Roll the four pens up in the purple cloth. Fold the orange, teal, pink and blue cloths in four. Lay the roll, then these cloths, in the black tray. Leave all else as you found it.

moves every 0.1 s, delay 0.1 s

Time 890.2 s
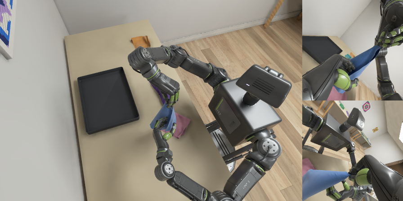C559 R518661346506594467597486479000t512540625i521549625m504547625r488547622l472549609e527661411 L522697340561515578579500438028t515473624i521430625m504430625r487432622l473430610e574722258

L500513499498504501500m500501500
L500513499498503501500
L500513499498503502500
L501513498498503502500
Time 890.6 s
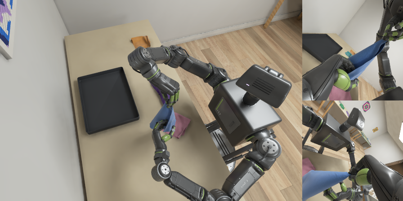C559 R518661346506594467597486479000t512540625i521549625m504547625r488547622l472549609e527661411 L522703340564518575576500435028t515475624i521431625m504431625r487431622l472429610e574723259

L500512498498504502500
L500512498498504502500
L500512498497503502500
L500512497497503502500
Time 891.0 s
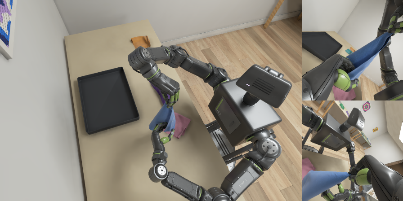C559 R518661346506594467597486479000t512540625i521549625m504547625r488547622l472549609e527661411 L521709338568522570572500431029t515475624i521431625m504431625r487431622l472429609e572725261

L500509498498503502500
L500507499
L500503500499501501500
L501500500
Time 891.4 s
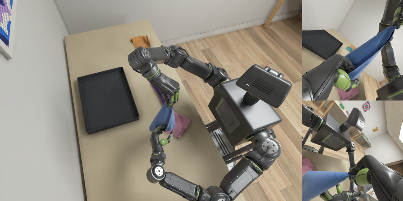C559 R518661346506594467597486479000t512540625i521549625m504547625r488547622l472549609e527661411 L521714337570525567569500428029t515475624i521431625m504431625r487431622l472429609e572726262

hold
hold
hold
hold
